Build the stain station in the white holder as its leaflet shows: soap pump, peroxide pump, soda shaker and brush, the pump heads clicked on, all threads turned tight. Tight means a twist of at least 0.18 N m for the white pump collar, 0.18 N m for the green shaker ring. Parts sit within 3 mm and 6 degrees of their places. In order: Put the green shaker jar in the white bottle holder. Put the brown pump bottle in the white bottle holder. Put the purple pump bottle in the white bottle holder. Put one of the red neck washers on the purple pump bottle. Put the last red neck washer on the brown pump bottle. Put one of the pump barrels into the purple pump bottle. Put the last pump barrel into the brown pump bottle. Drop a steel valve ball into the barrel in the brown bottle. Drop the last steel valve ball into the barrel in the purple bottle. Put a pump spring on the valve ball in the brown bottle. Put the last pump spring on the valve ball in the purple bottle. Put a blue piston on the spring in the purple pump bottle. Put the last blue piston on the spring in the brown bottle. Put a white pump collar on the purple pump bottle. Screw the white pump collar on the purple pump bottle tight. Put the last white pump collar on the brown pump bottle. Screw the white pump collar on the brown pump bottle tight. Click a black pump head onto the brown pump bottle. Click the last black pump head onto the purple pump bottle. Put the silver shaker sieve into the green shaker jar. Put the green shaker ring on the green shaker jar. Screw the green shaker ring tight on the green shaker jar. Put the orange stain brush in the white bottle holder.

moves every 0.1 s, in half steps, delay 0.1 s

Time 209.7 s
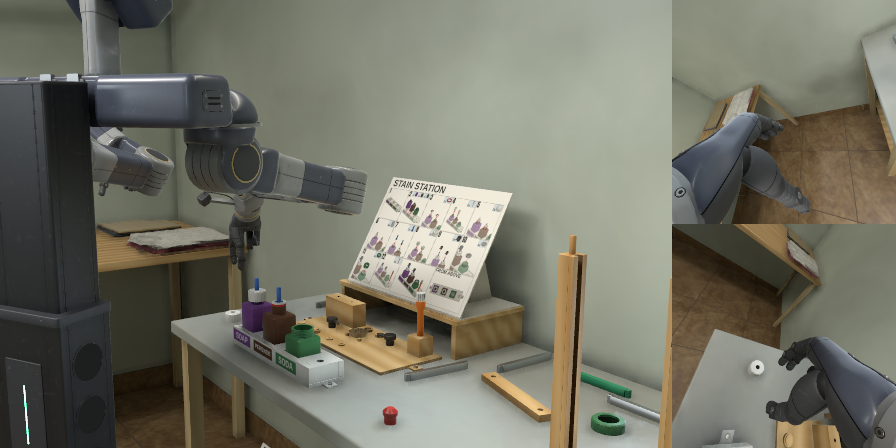C509 R440601694500600499474501597055t515511624i524581626m507582625r490540566l479539560e501546613 L356557736500600500456500410096t515512623i521394624m504394625r487393622l472396602e393539670

R481582541500494500500e451530525
R481580541502494500500e447532523
R481576539502494502500e442532522
R486560530502496502500e450524517
R491542519502496500500
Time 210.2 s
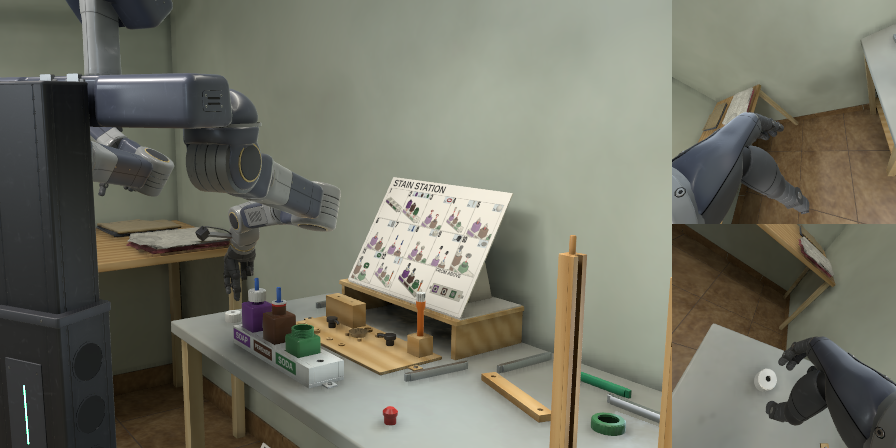C509 R435621705500600499469501595056t515511624i524582626m507583625r490540566l479539560e489553618 L356557736500600500456500410096t515512623i521394624m504394625r487393622l472396602e393539670

R495520509502498500500
R500506500
R502498498
hold
hold
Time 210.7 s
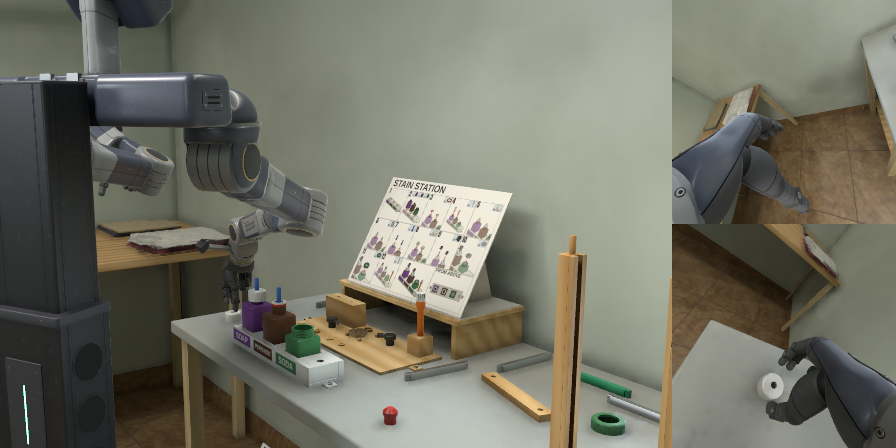C509 R434627708500600500467500595056t515511624i524582626m507583625r490540566l479539560e484555620 L356557736500600500456500410096t515512623i521394624m504394625r487393622l472396602e393539670

hold
R500514498
R500528498
R499532496
R502526498
R502514498
